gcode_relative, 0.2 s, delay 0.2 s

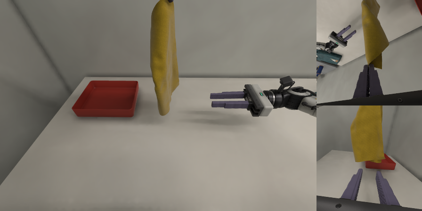R 516 -221 968, 17 97 -18, 99 -17 0, 37. L 521 -21 1283, 47 -57 -67, 64 74 -19, 3. Base. Head 0 45. Camera 151 0 1303, 71 0 -71, 0 -100 0

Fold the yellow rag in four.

T2 G91 G1 X0.0 Y0.0 Z0.0 A0.0 B0.0 C0.0 S5.6
